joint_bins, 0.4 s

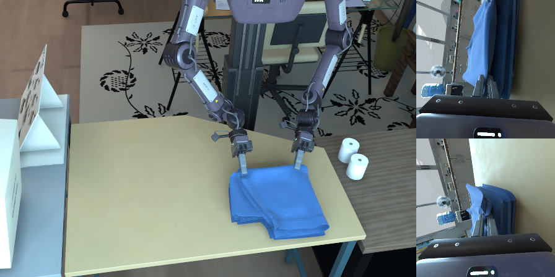R joints 43 24 -126 70 56 -50 -9, 507 -126 73, 90 1 -43, -43 0 -90, 7. L joints -1 22 -44 75 14 2 -57, 507 74 74, 84 -38 -39, -43 0 -90, 8. Torso joints 933. Base. Camera 1635 -489 1363, -71 14 -69, 15 99 5

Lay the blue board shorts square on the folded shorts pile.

123 129 133 127 130 131 123 9 127 128 128 126 129 132 128 19 129 128 128 128
